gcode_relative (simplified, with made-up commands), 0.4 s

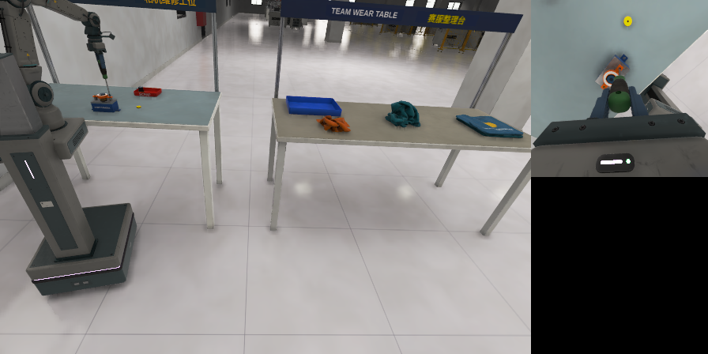R 402 -216 1112, 0 0 -100, -85 -53 0, 31. Base. Camera -1375 -693 1476, 80 -24 -55, -25 -97 6

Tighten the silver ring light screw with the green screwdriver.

G91 G1 X0.5 Y0.0 Z0.0 A-0.1 B0.1 C-11.3 S21.5
